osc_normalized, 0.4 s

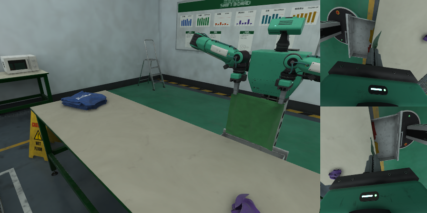R 473 -105 1126, -1 1 -100, -100 1 1, 3. L 472 135 1128, 0 -1 -100, 100 -1 0, 2. Base. Camera 1565 293 1459, -68 -64 -37, -69 73 0

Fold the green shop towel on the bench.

[0.000, 0.000, 0.000, 0.000, 0.000, 0.000, 0.98, 0.000, 0.000, 0.000, 0.000, 0.000, 0.000, 0.97, 0.000, 0.000, 0.000]
